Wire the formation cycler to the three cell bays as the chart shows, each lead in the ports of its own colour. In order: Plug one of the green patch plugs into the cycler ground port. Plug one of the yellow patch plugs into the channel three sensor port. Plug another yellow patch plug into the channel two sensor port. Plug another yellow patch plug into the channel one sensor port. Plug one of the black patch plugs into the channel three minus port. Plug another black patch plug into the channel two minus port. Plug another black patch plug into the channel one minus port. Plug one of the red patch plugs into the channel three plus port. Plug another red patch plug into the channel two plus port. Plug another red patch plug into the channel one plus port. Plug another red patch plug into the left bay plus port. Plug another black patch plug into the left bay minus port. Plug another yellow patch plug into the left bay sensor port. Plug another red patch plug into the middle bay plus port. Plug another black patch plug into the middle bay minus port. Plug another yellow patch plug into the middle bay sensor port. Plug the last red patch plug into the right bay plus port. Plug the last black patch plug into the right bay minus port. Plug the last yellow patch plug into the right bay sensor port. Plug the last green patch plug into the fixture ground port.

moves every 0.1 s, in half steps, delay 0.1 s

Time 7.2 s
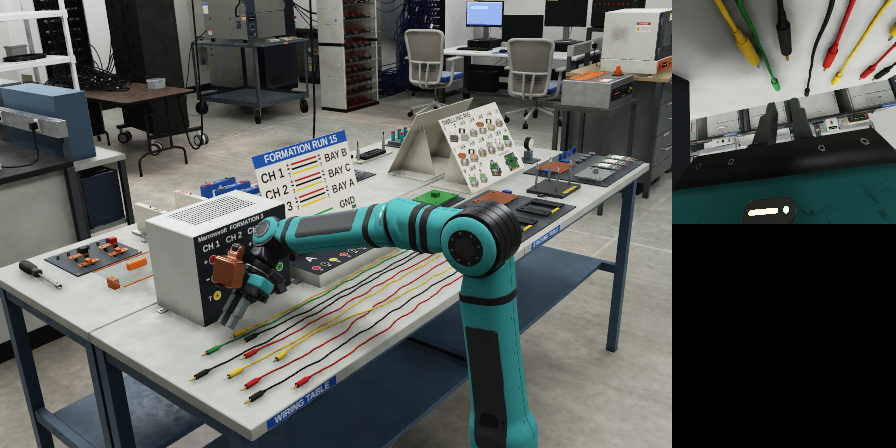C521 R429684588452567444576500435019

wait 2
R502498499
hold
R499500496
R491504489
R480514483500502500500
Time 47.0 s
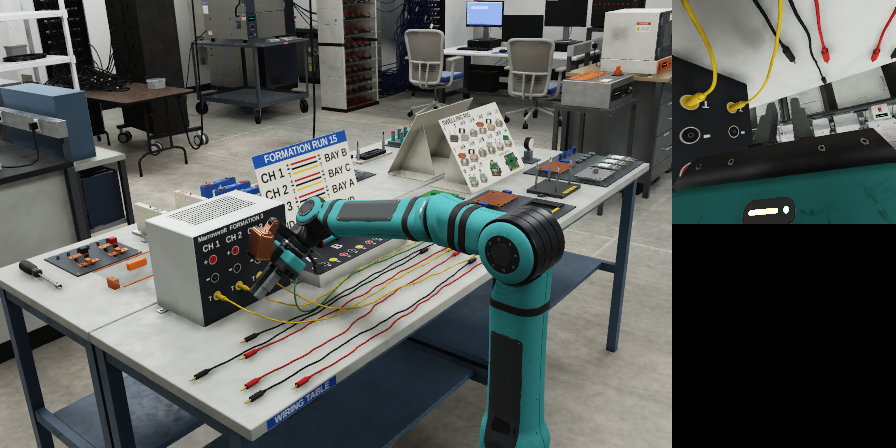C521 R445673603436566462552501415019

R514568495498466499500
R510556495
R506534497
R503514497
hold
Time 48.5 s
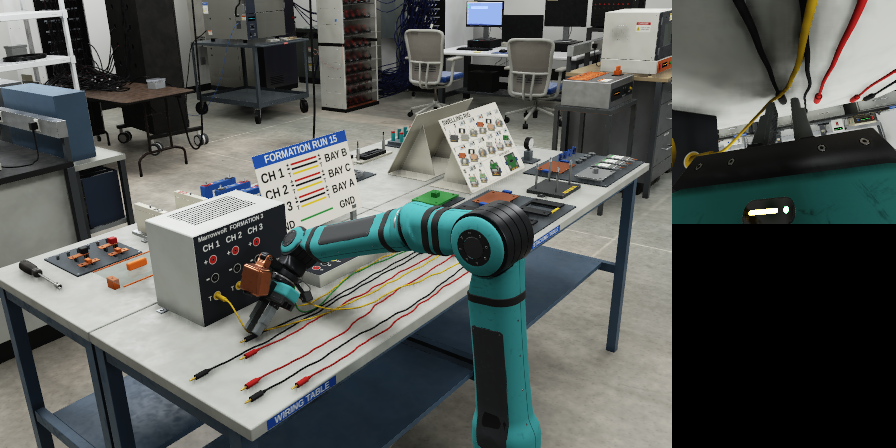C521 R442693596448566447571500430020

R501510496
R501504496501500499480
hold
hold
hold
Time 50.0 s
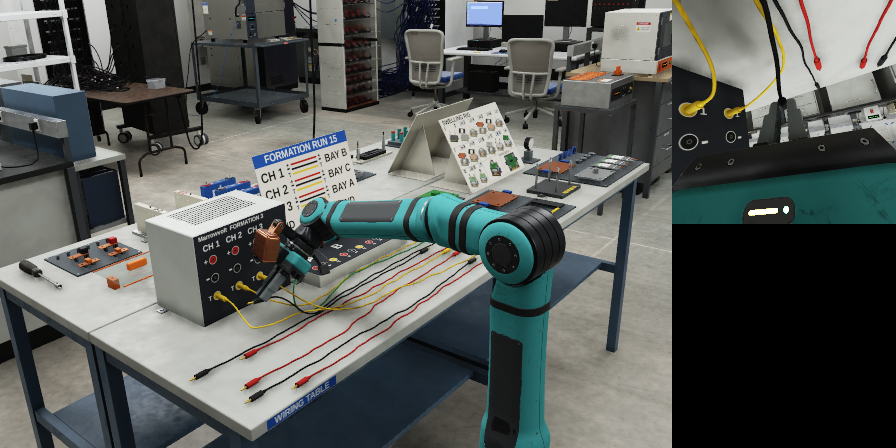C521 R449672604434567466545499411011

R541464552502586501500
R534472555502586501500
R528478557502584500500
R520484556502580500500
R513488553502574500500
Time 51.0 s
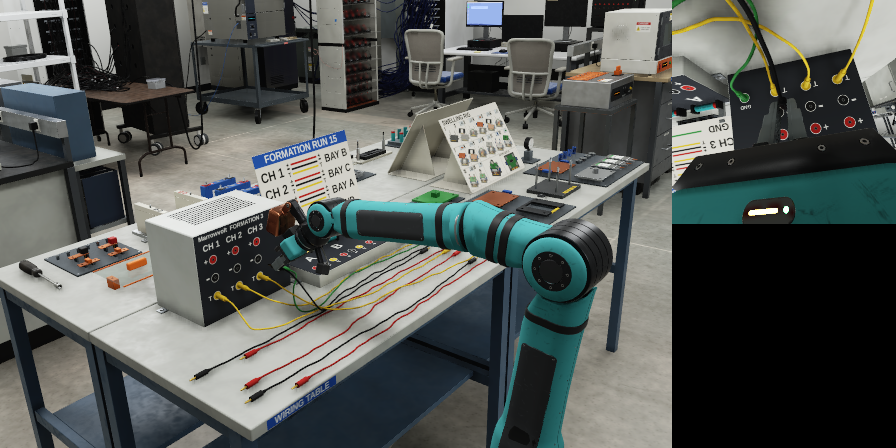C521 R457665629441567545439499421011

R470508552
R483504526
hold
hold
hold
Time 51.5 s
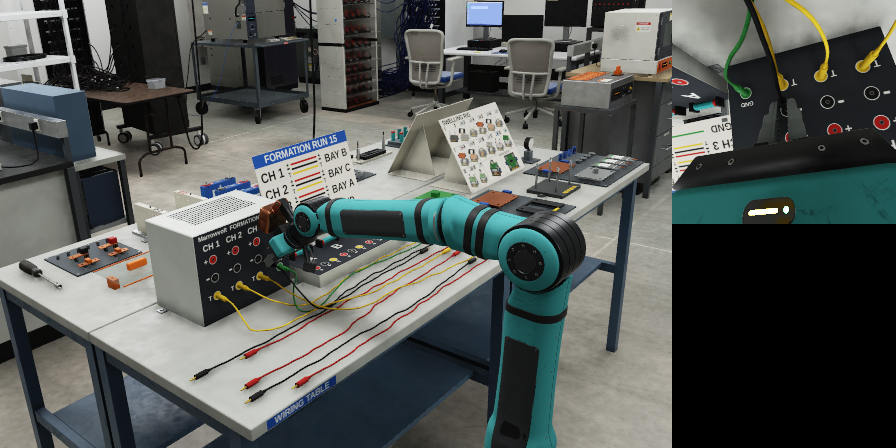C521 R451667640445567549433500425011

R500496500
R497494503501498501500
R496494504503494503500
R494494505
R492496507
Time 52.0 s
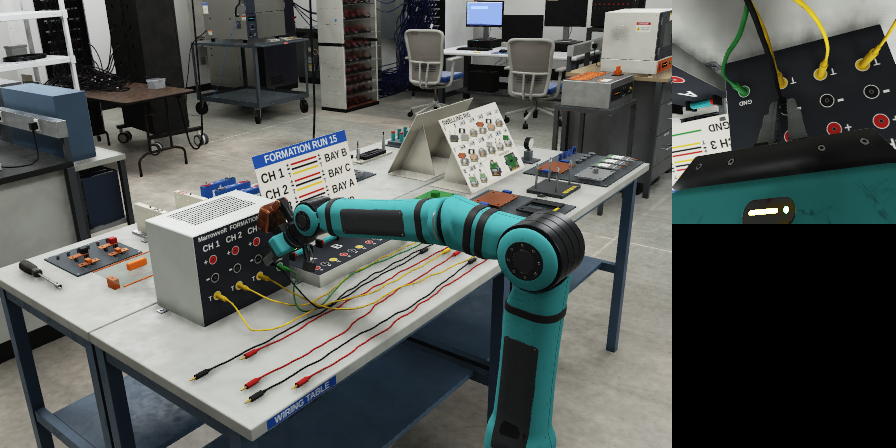C521 R450667640443566549435500424011

R491498508
R491498508
R491498508
R491498508
R491498508
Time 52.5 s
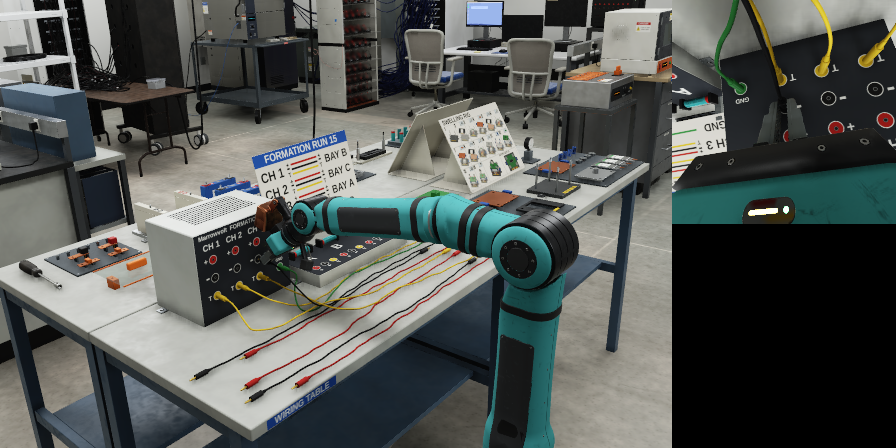C521 R448666642443566549435500424011

R489498509
R489498509
R489498509
R486500512
R486500512
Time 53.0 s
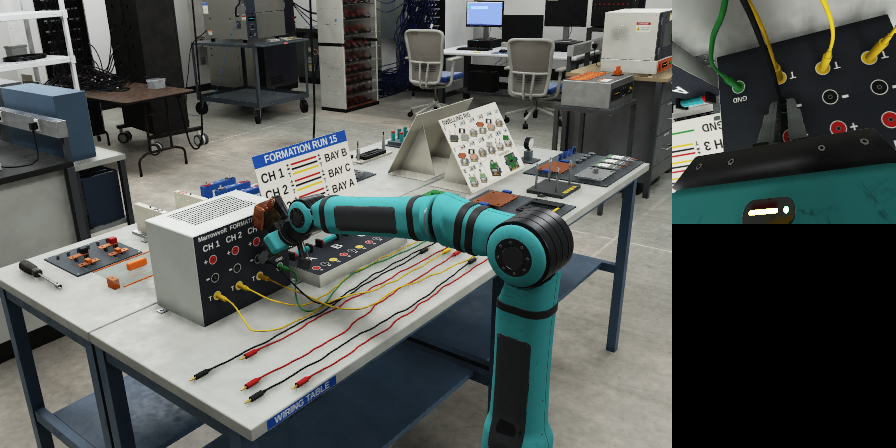C521 R447666644443567548435500424011

hold
R494498502
R497498500
R502496496
R503496495
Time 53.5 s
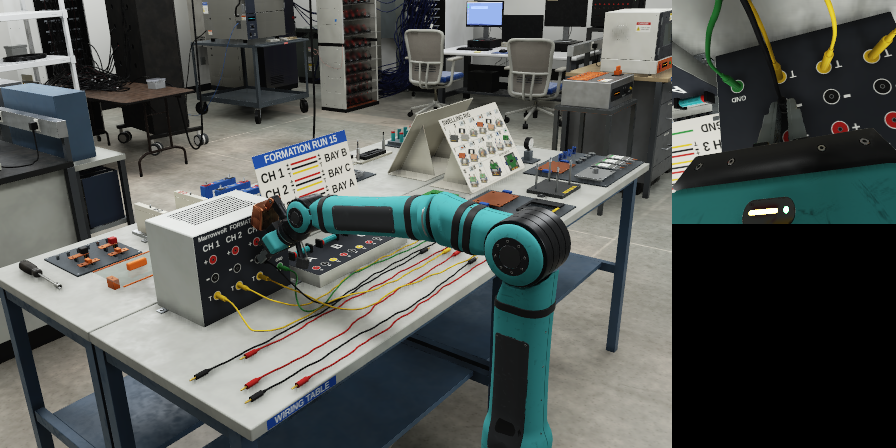C521 R446667645443566548435500424010

hold
hold
R502496496500500500510
R502496496500500500509
hold
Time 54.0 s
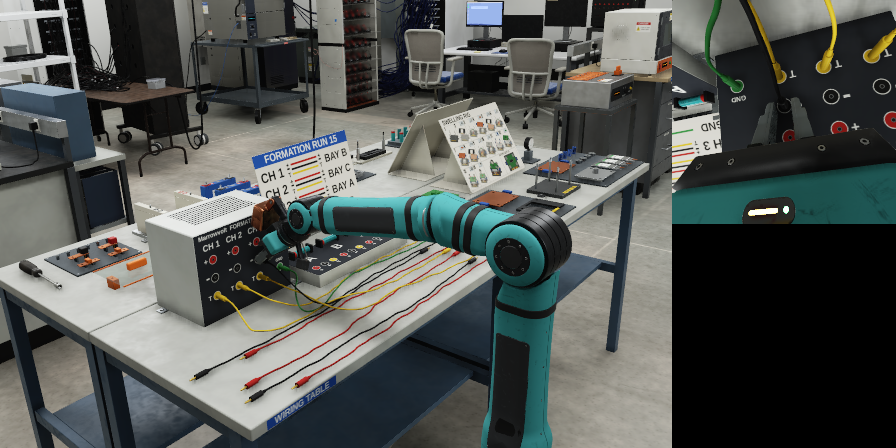C521 R446667644443566549435500424020

hold
R505494496
R508490491
R515478471
R520464441500498500500
R519458411500484500500
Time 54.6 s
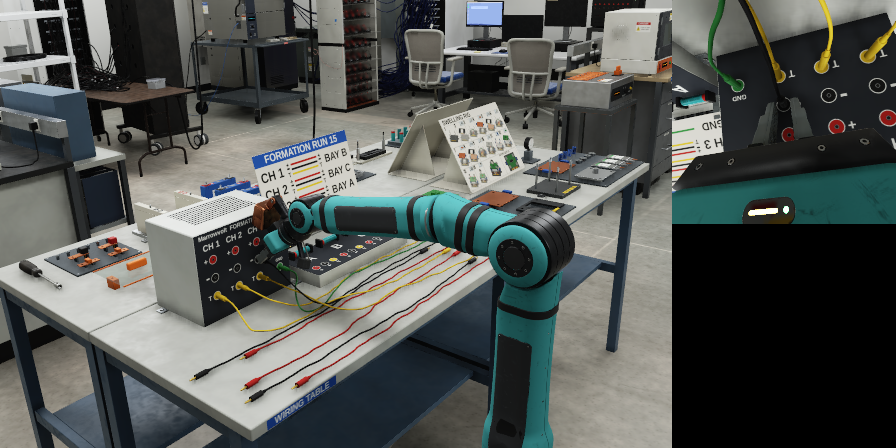C521 R447665643443566549435500424019

R505466388500464500500
R487480382500446500500
R476492382500434500500
R470500388500428500500
R467508388498426501500
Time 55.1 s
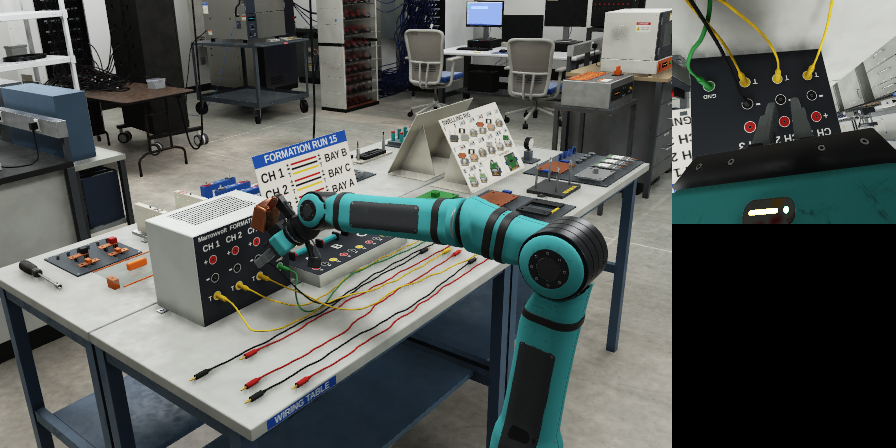C521 R448659622433566535454501411019

R462514388498426501500
R459520388498426500500
R459526391498426500500
R459532395498428500500
R458538399498428500500
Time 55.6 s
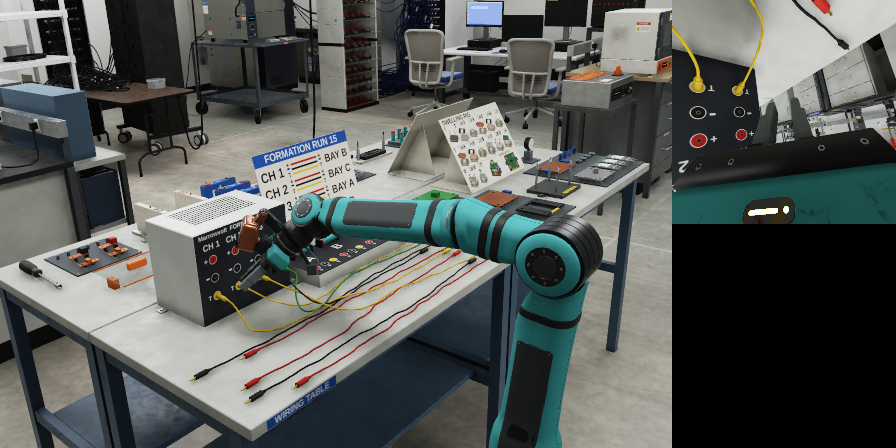C521 R438663594426566490514501401019

R459542403498426500500
R461552410498428499500
R464562416498432499500
R470570430498446499500
R476574447498466499500
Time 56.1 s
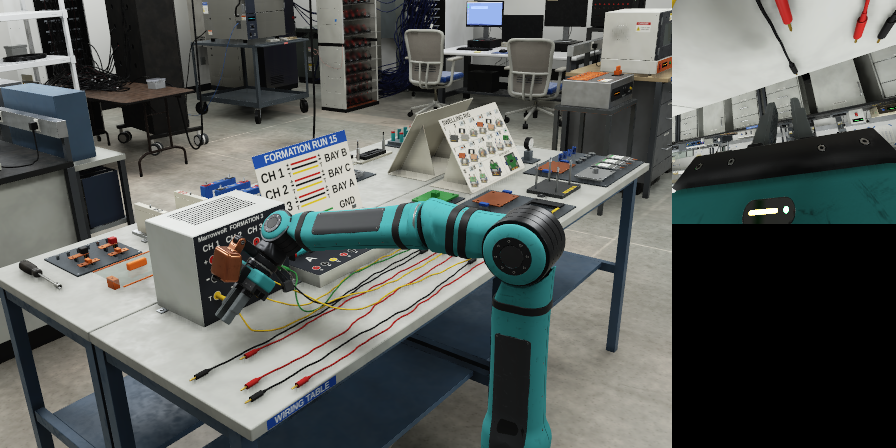C521 R429674573442567453564501423019

R485564466
R493544484
R500520494
hold
hold
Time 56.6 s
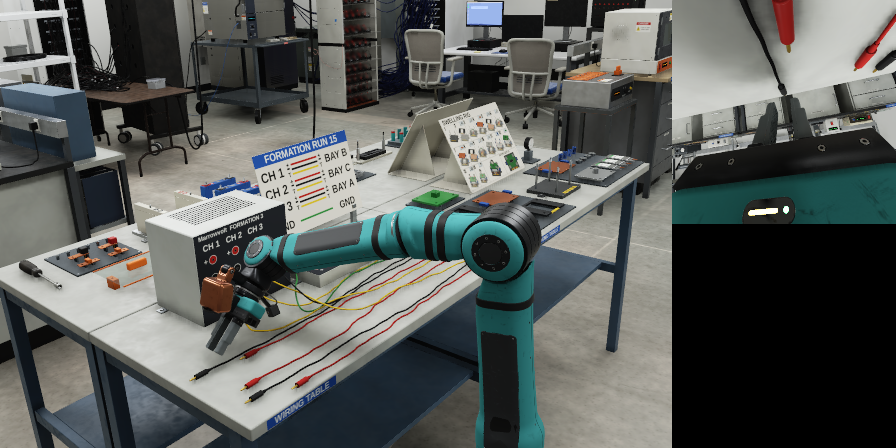C521 R426686566450567445574500433019

hold
hold
hold
R501498501
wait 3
R496500493
R488504484
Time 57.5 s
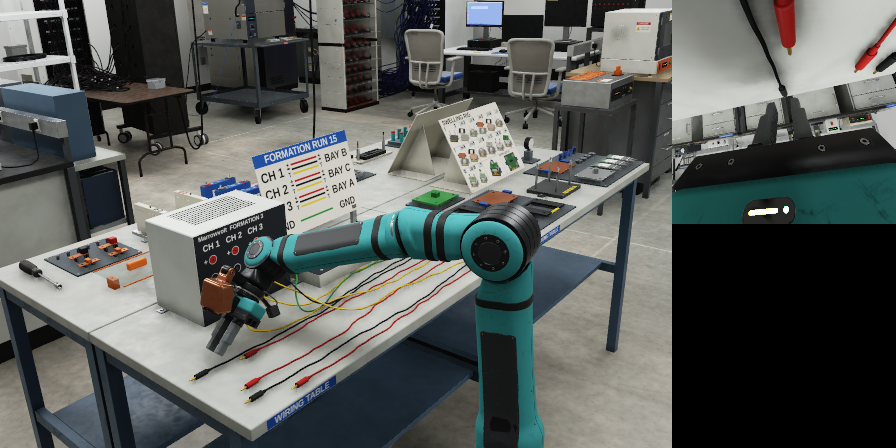C521 R426687566450567445574500433019

R477512472
R471522464
R473532467
R481538476
R491532490
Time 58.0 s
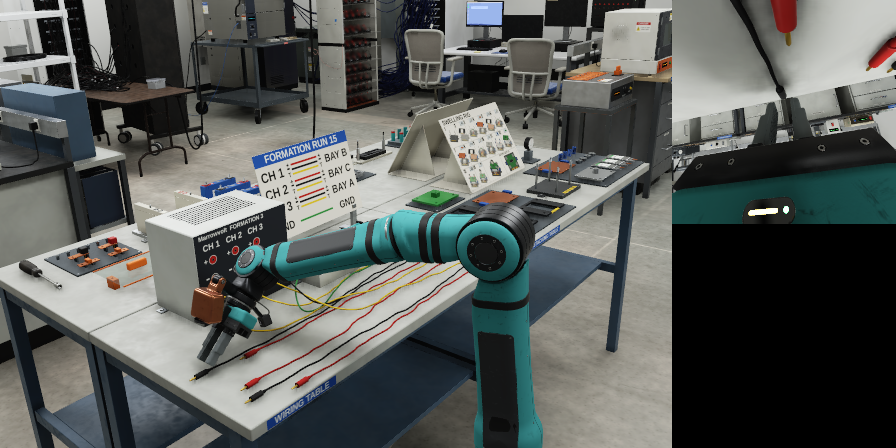C521 R421691560450567445574500433019

R499520496
hold
R501500499500498500480
R501498499
hold
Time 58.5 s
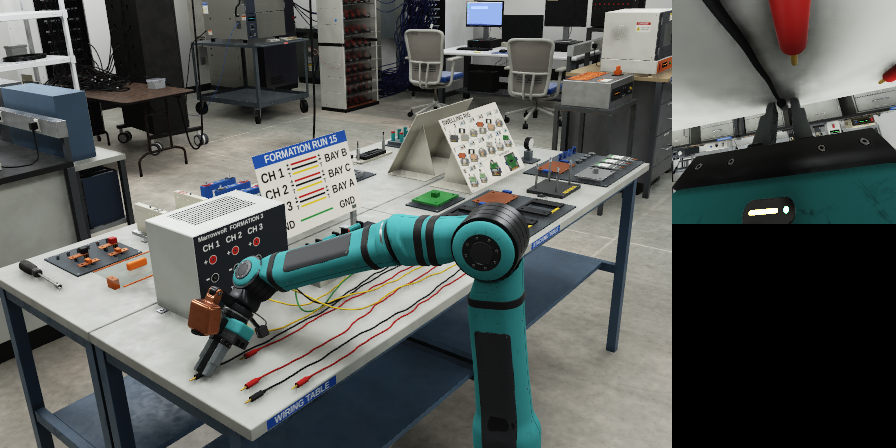C521 R419695559450567445574500433016

hold
hold
R503490500
R504474502
R511442512
R522414525500506500500
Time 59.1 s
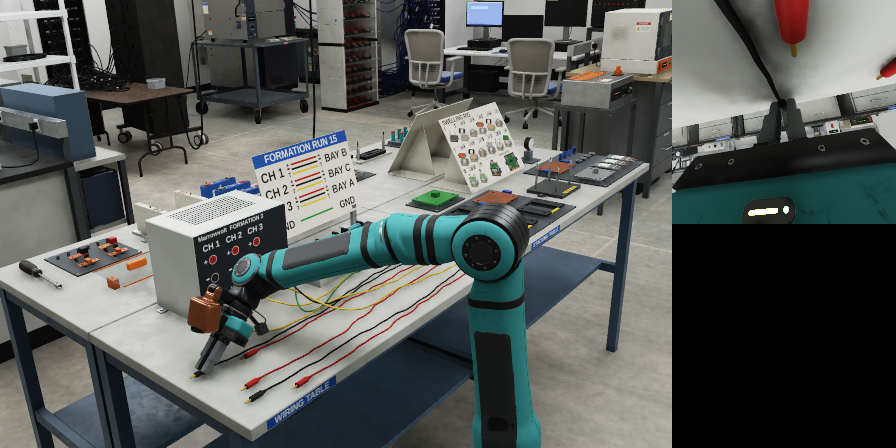C521 R420693559451567444575500434010

R540400545500522500500
R556404560500544500500
R564420566500562503500
R565438569501572501500
R562454572502578501500
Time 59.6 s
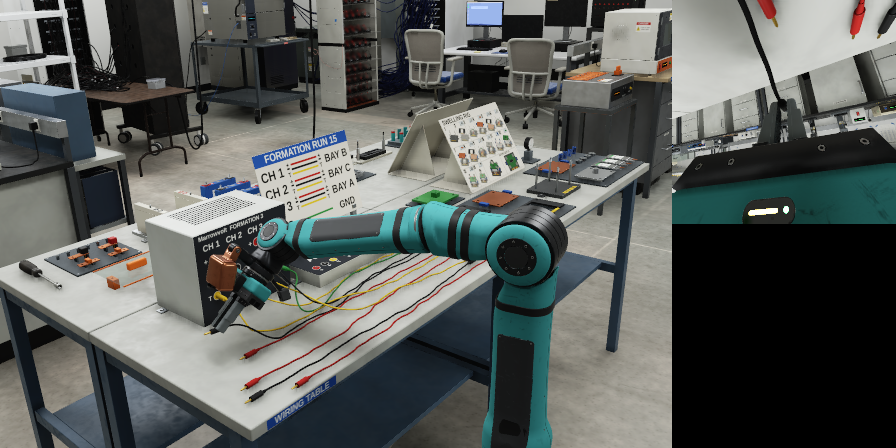C521 R428675569440567456558499419010

R558462576503580499500
R556470579502580501500
R552474584502580501500
R545482585502580500500
R536486587502578500500
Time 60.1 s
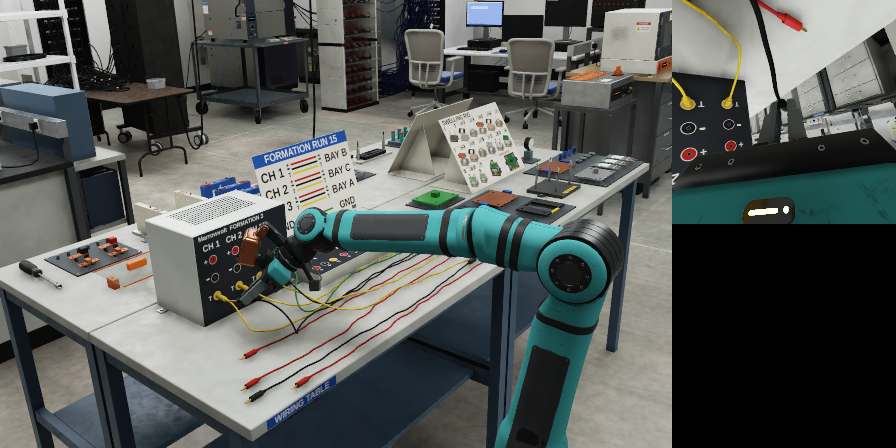C521 R442666589426567503495499400010

R525490582502574500500
R516494578502570500500
R505498585502564499500
R491502606503554501500
R476506615503540501500
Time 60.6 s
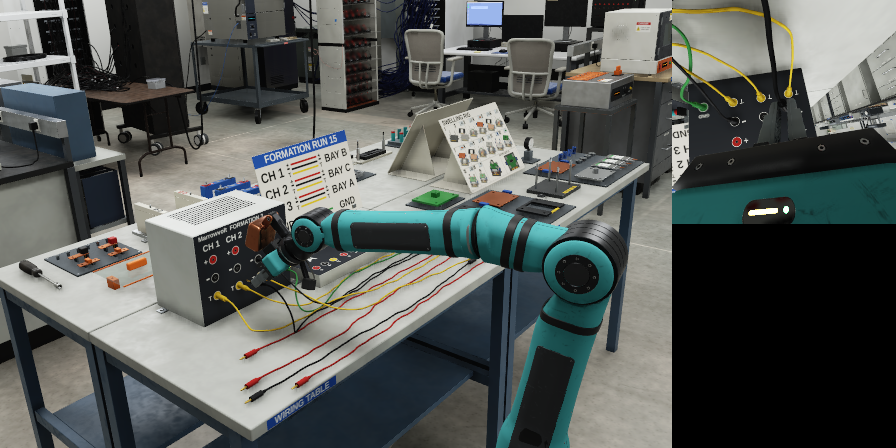C521 R447665606437567538448499415010

R465512605502524499500
R464510576
R473506545
R485502522501500501500
hold
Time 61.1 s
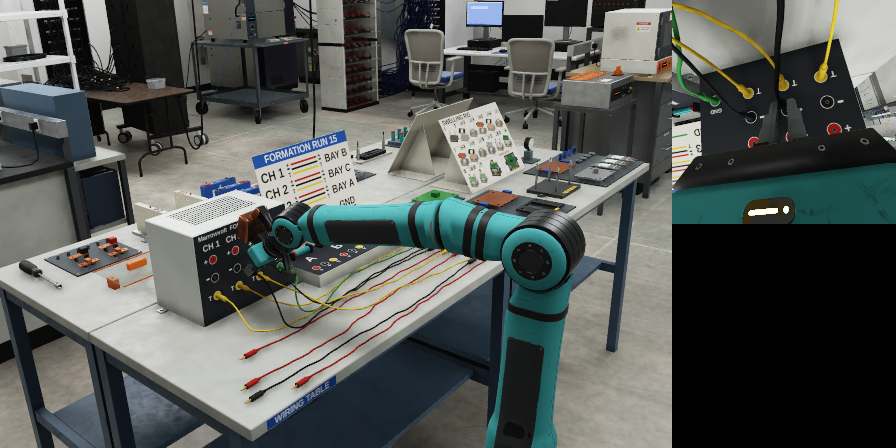C521 R440667626445567550433500426010

hold
hold
hold
R501500499
R501502499500502500500
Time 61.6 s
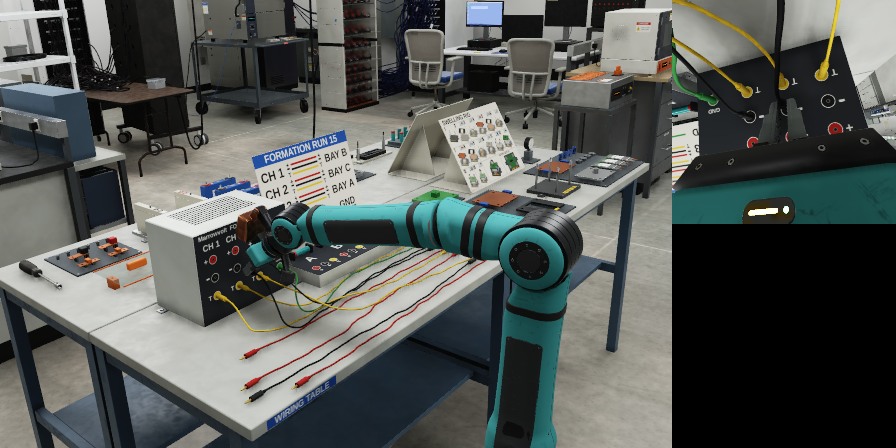C521 R439667627445567550433500426010

R499502501
R496500504
R493498507
R491498508
R491498508
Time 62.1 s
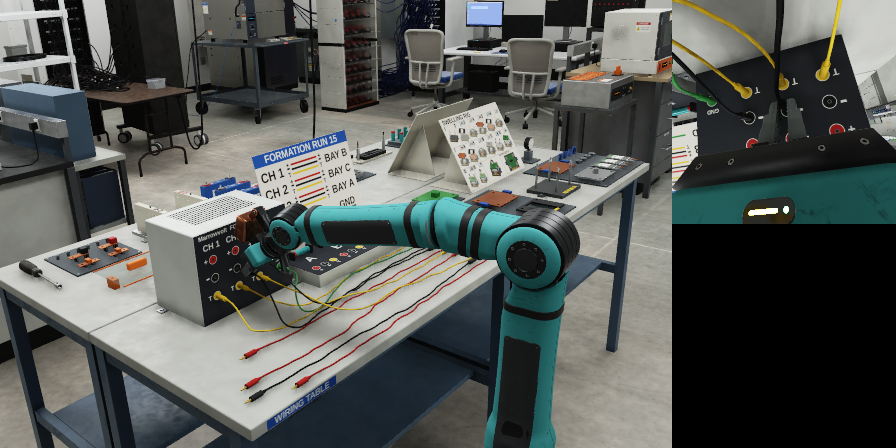C521 R438667628445567550432500426010

R491498508
R493498507
R493496507
R491496508
R491496508
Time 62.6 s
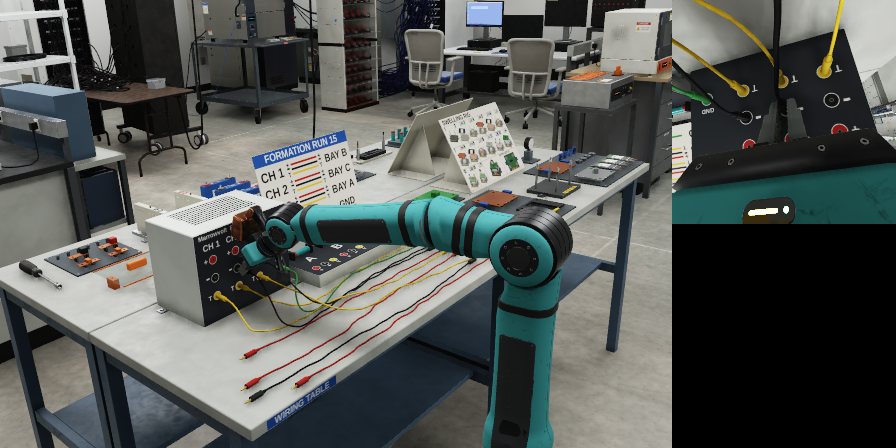C521 R436668630445567550432500426010

R490496509
R490498509
R490498509
R487498512
R487498512
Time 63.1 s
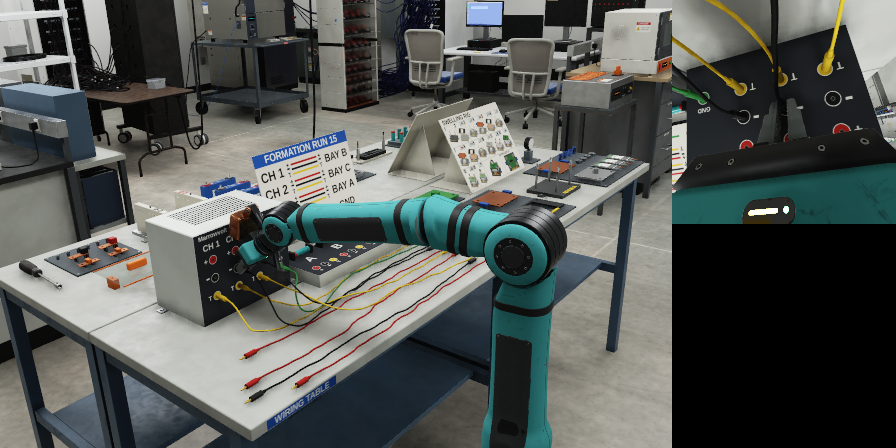C521 R434667631446568550432500426010

hold
R496498504
R499496501
R501496499
R504496496
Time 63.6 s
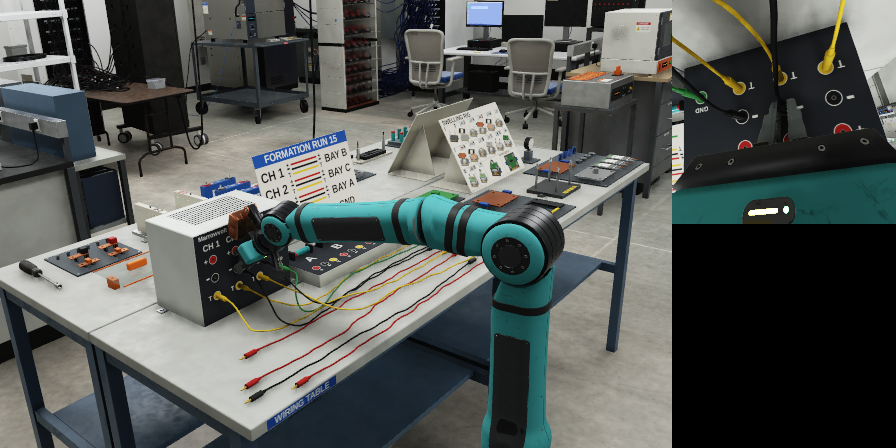C521 R434668632446568550432500426010

hold
hold
R503496497501500501510
R503496497501500501509
hold
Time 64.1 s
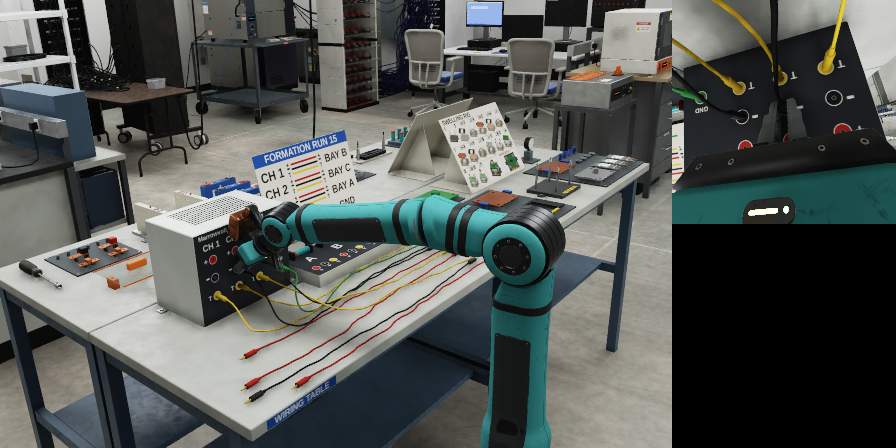C521 R434668632445567550432500426020

hold
R501498499
R507492493
R515484484
R529470457500498500500
R543460428500494500500
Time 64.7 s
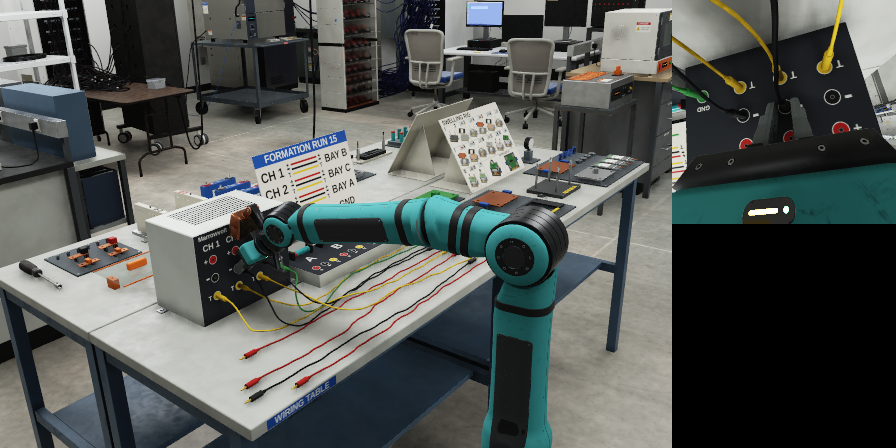C521 R435666631445566551432500426019

R549458396500478500500
R550466378500460500500
R541480375499444498500
R537490377499434498500
R531498379500428500500
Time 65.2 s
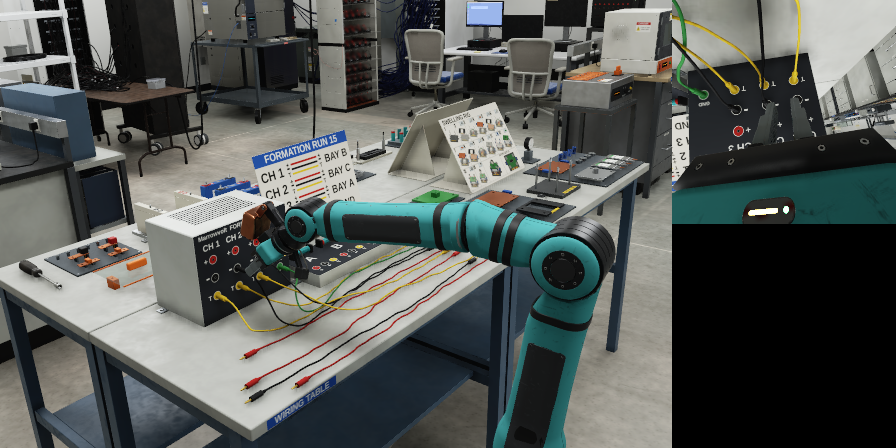C521 R445659609436567538449500414019

R529506377498426501500
R528512373498424501500
R527518372498424500500
R525524375498422500500
R524530379498422500500
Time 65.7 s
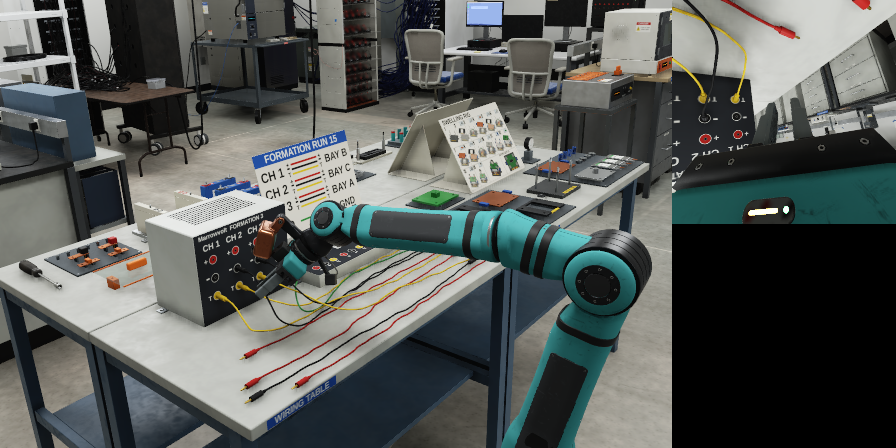C521 R451661584426567503497501400019

R521538386498422500500
R521546392498422499500
R520558398498426499500
R518570405498432499500
R515580424498452499500
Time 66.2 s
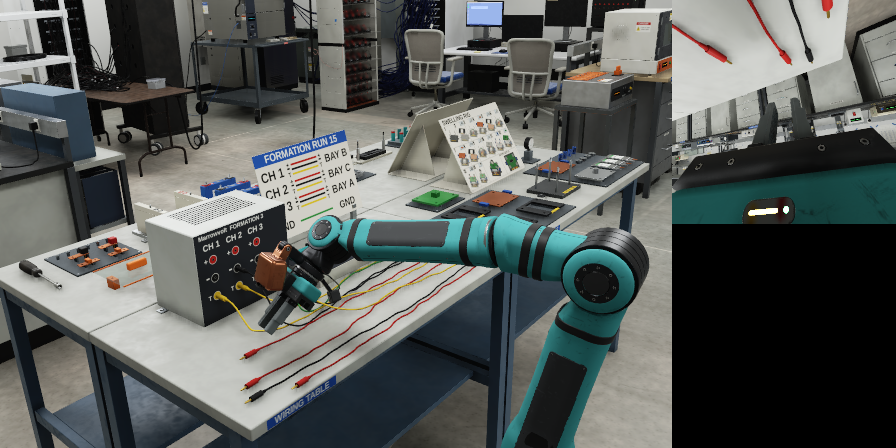C521 R456671555439567458558501419019

R511578448497472500500
R507560473
R503536489
R502516496
hold
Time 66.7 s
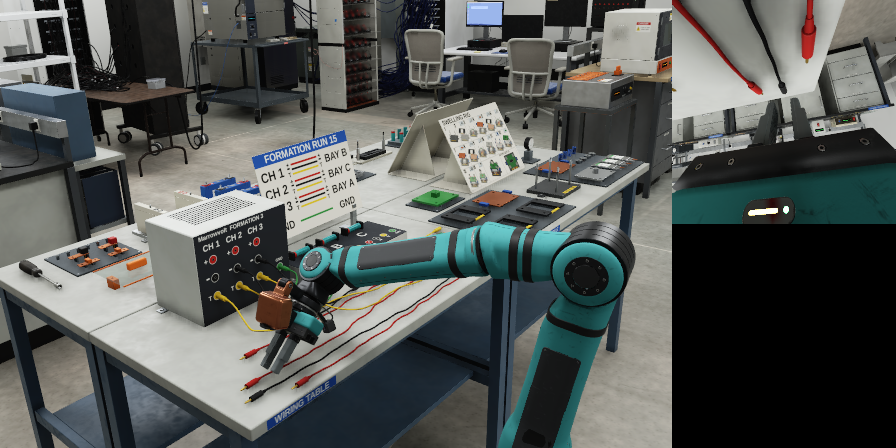C521 R458686544450566444575501433019

hold
hold
R496500493
R490504485
R478512472
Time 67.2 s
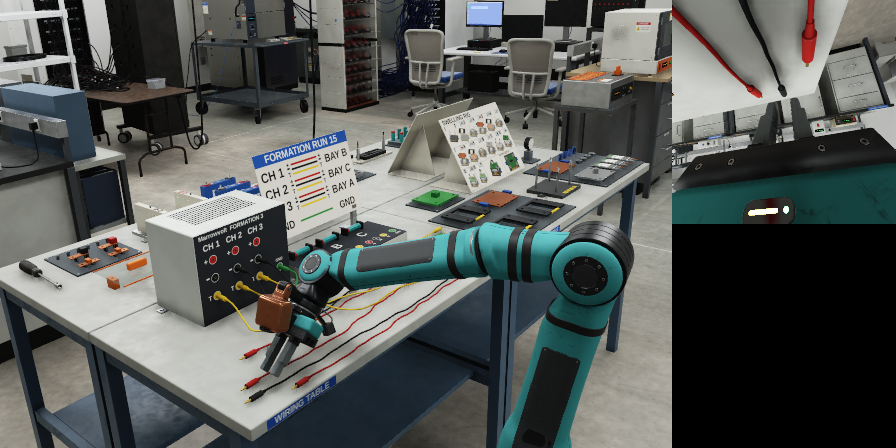C521 R457687544450566444575500433019

R471522464
R474532467
R483538478500500500500
R492530488
R498520494
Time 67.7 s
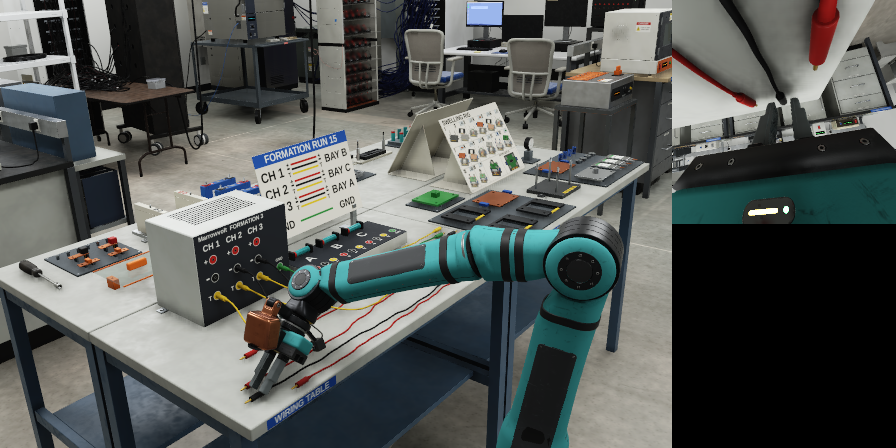C521 R452693538450567444575500433019

hold
R503502500500500500480
hold
hold
hold
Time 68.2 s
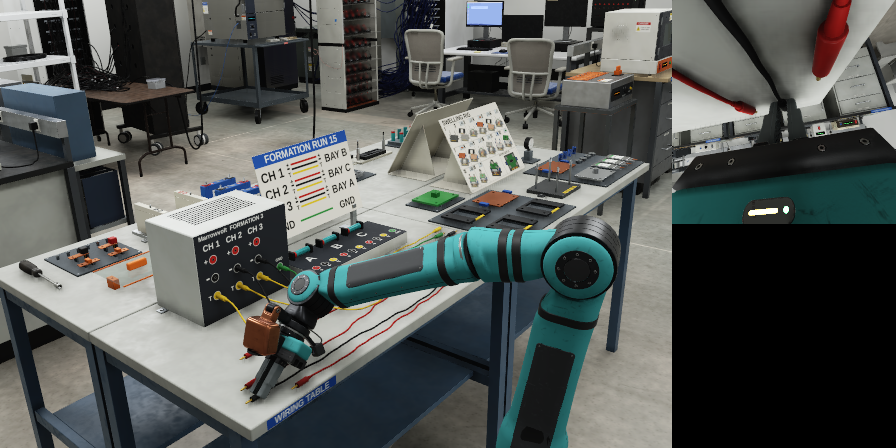C521 R452695537450567444575500434011

R501498499
R501490499
R501476501
R500442516
R499414533500506500500
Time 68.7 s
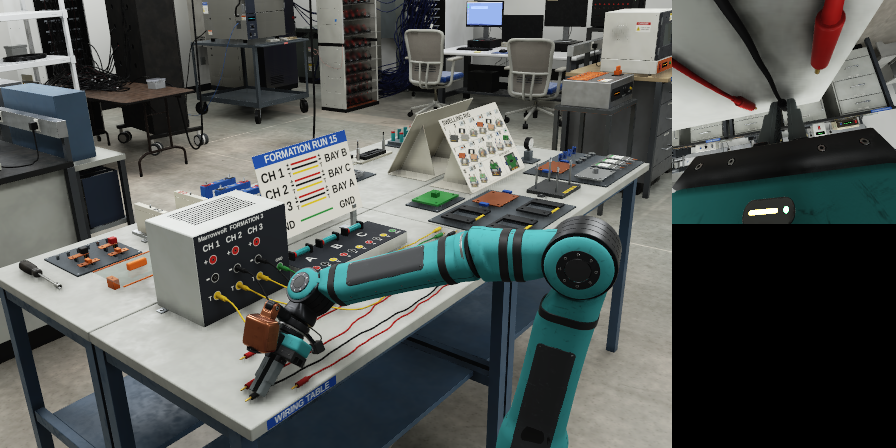C521 R451693537451567444575500434010

R498400558500524500500
R499404576500546500500
R499420588501564501500
R497438588502574501500
R493454590502580501500
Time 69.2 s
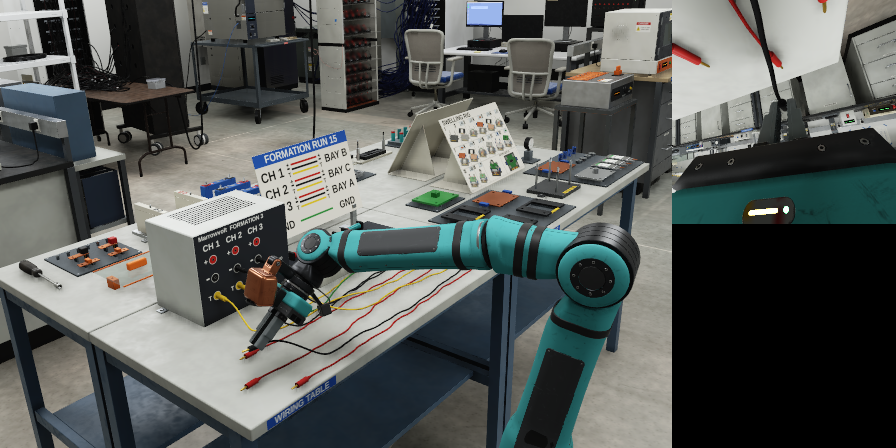C521 R451673552437567460553499415010

R490462595502582501500
R485468599502582501500
R481474600502580500500
R476482598502576500500
R473486592504570502500
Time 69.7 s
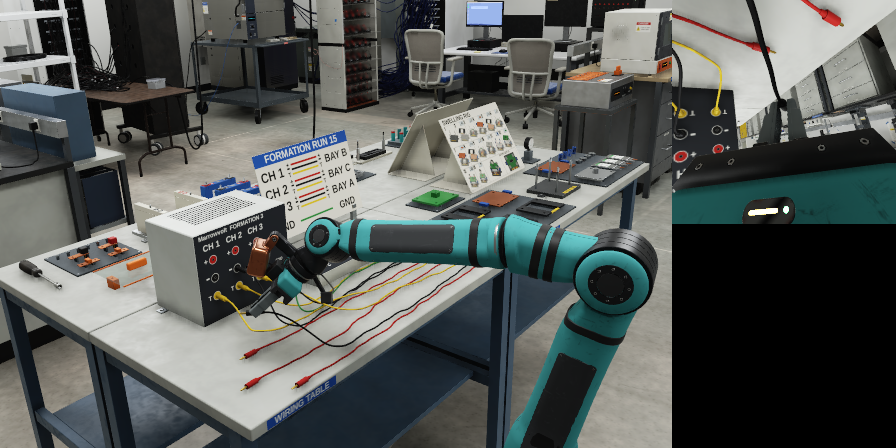C521 R448666574426568504493499400010

R468490587504568501500
R466494582502564501500
R461496583503562501500
R451500598503554501500
R442504610503544501500
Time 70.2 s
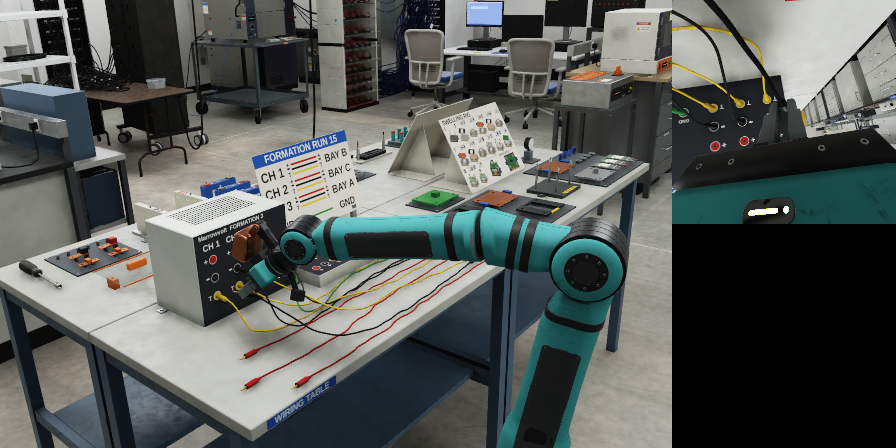C521 R440665594438567540446500416010

R439510604501526502500
R447510584
R465506551
R481502527
R494502508
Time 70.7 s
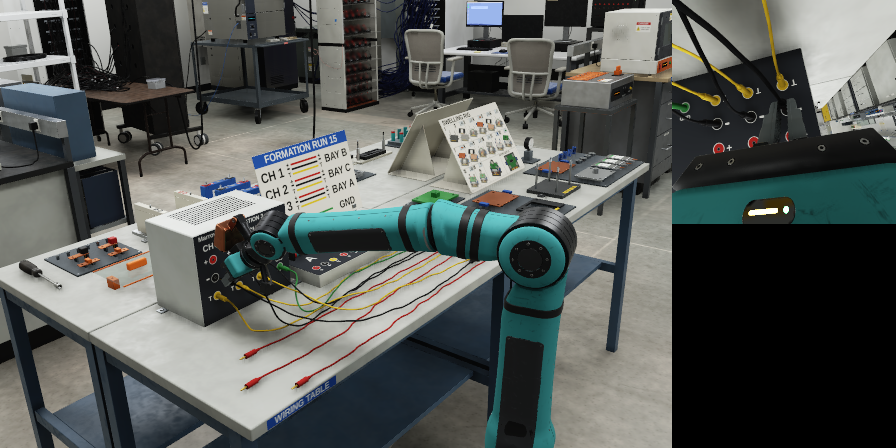C521 R428667613444567549433499425010

R499500501
hold
hold
R500498500
R497498503500502500500
R494500505
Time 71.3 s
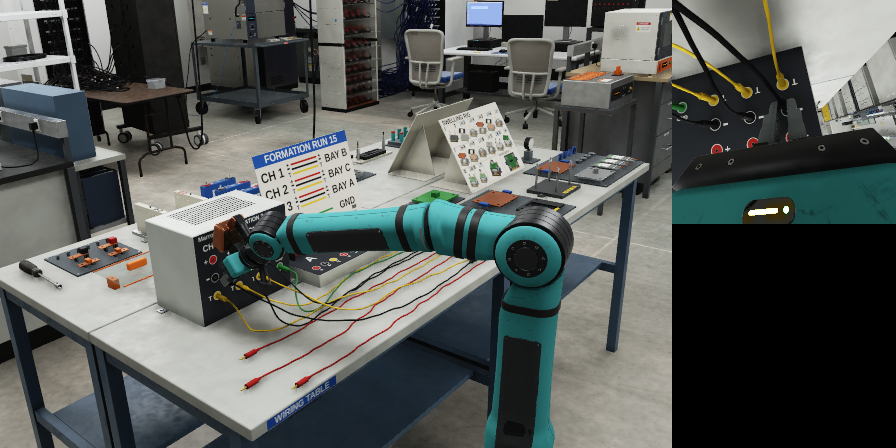C521 R427667614444567549433500425010

R493500507
R493498507
R491498508
R491498508
R492498510
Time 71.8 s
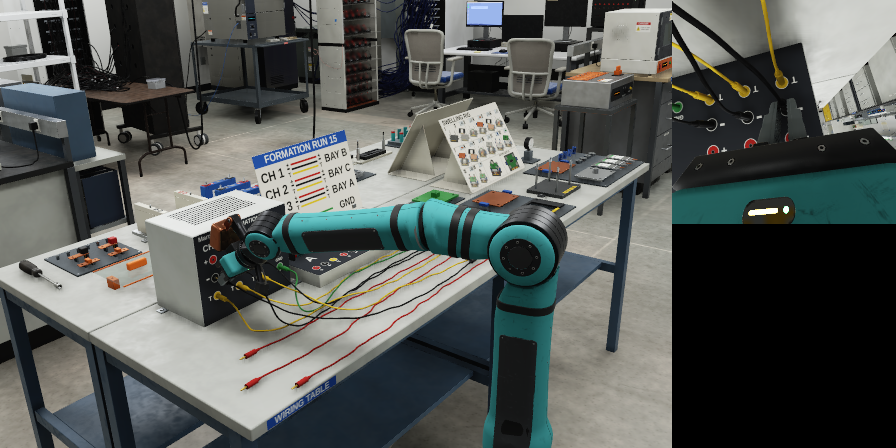C521 R425667616445567550433500426010

R492496510
R491496508
R491498508
R490498509
R490498509
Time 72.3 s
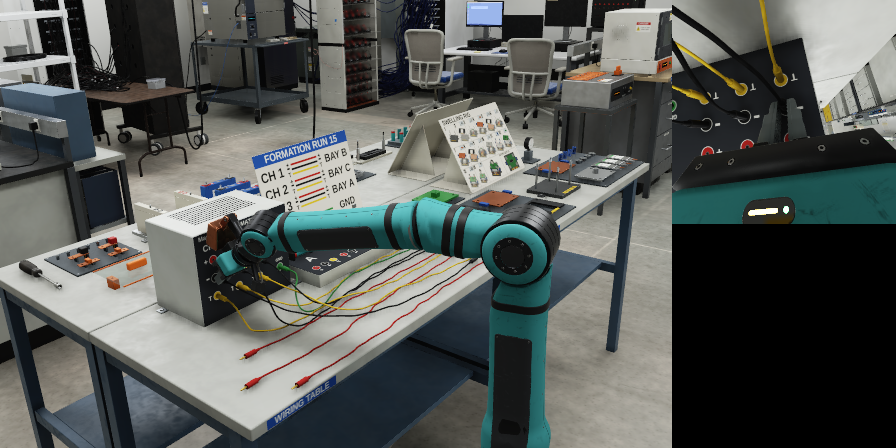C521 R423667618445567550433500426010

R488498511
R487498512
R488500511501500501500
hold
R496498504
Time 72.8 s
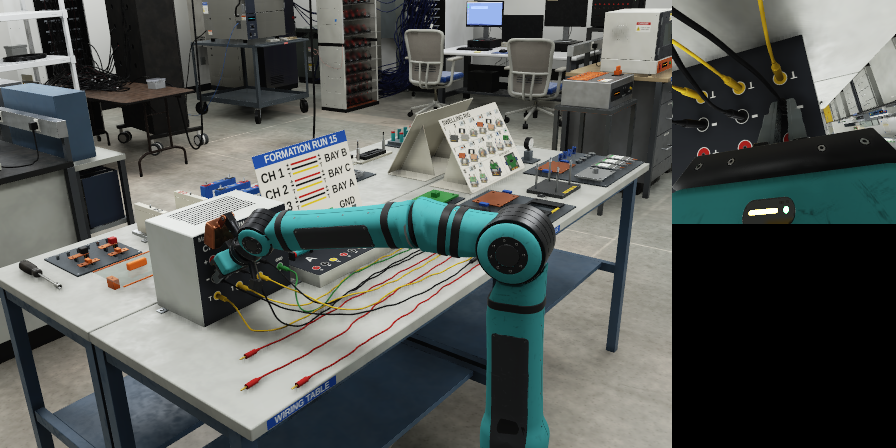C521 R422667619445568550433500426010

R500498500
R503498497
hold
hold
R503496497
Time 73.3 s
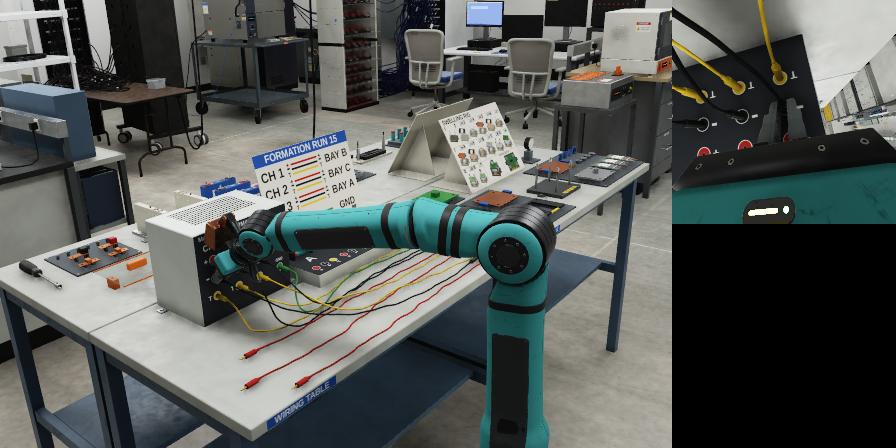C521 R422667619445567550433500426010

hold
R504496496
R506496495
hold
hold
R501496499500500500500
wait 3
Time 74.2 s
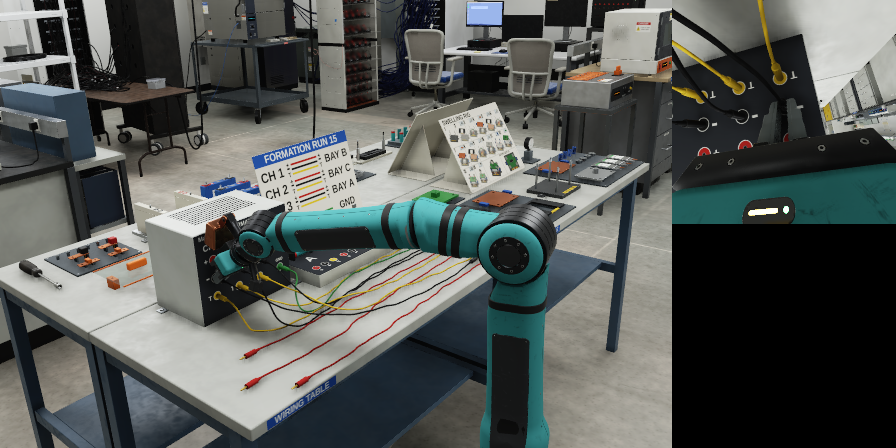C521 R422667619445567550433500426010

R501498499
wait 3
R501498499500500500510
R501498499500500500509
R503496497
R509490492
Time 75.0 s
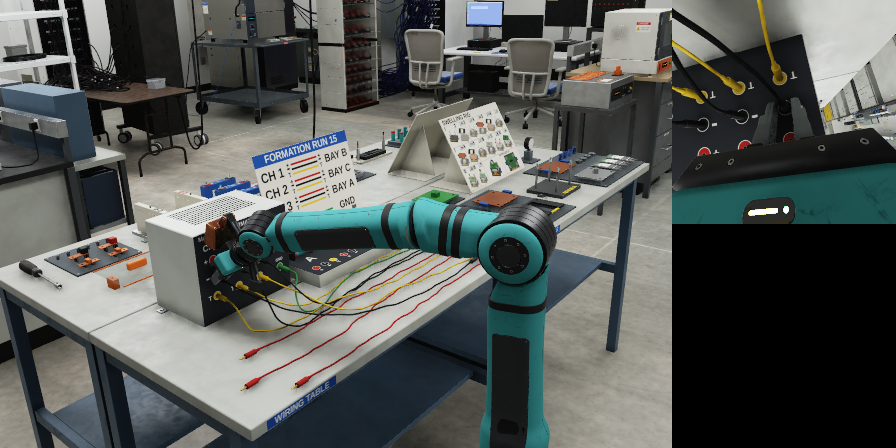C521 R422668619445567550432500426019

R519482482
R540468461500498500500
R562458441500494500500
R580458419500478500500
R589468408499462499500
